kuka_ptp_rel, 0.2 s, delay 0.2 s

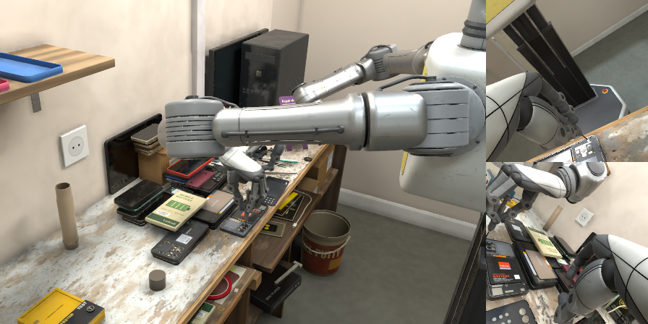R joints 44 65 -65 121 -157 26 -129, 529 -111 87, 29 30 -91, 64 64 42, 12, tips 16 31 122, 18 71 124, 7 47 80, -11 44 71. L joints 76 36 -95 79 -56 87 56, 469 84 86, -10 4 -99, 99 11 -9, 1, tips 17 -43 133, 26 -59 136, 7 -60 135, -11 -65 130. Torso joints 713. Camera 80 967 710, 37 -81 -46, -90 -44 5

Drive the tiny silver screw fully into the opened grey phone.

R: GRIP(11.7)
L: PTP_REL {A1 -0.21, A2 -0.23, A3 -0.10, A4 -0.33, A5 -0.13, A6 -0.11, A7 -0.19}
L: GRIP(0.0)
